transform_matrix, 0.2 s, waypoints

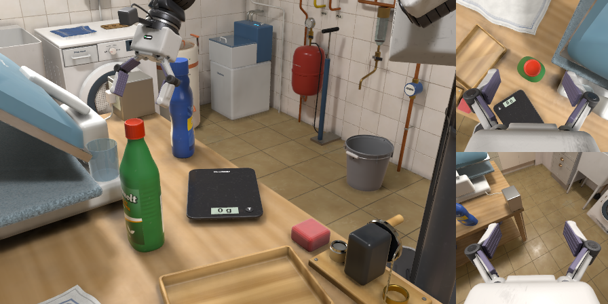R 606 -225 448, 80 38 -46, 44 -90 2, 96. L 560 702 302, 13 54 -83, 97 -23 1, 96. Camera 159 1383 589, 29 -85 -45, -95 -32 0
right matrix: 0.403 0.438 0.804 0.606 0.214 -0.899 0.383 -0.225 0.890 0.018 -0.456 0.448; gripper: 0.096
left matrix: 0.183 0.974 0.132 0.560 0.808 -0.226 0.544 0.702 0.560 0.007 -0.828 0.302; gripper: 0.096

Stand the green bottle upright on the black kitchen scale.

right matrix: 0.402 0.438 0.804 0.606 0.213 -0.899 0.383 -0.226 0.891 0.017 -0.454 0.449
left matrix: 0.206 0.968 0.142 0.562 0.797 -0.251 0.549 0.705 0.568 0.000 -0.823 0.303
